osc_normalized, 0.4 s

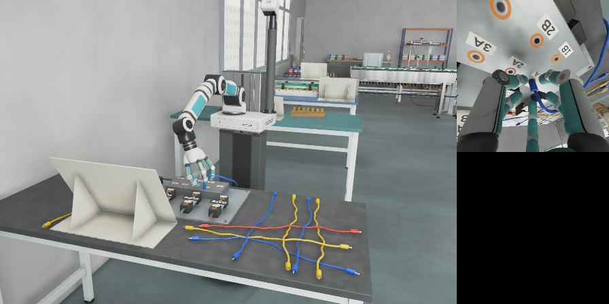R 794 180 899, 5 41 -91, 10 91 41, 46, tips 0 -28 146, 29 -9 146, 19 27 146, -19 26 147, -27 -9 147. Base. Camera 2167 920 1499, -87 -39 -29, -41 91 1

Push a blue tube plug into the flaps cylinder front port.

[-0.020, -0.180, 0.069, 0.000, 0.000, 0.000, 0.42, 0.000, 0.000, 0.000, -0.008, 0.000, 0.004, -0.016, -0.020, 0.000, 0.011, -0.009, 0.000, 0.000, 0.000, 0.000, 0.000, 0.000, 0.000]
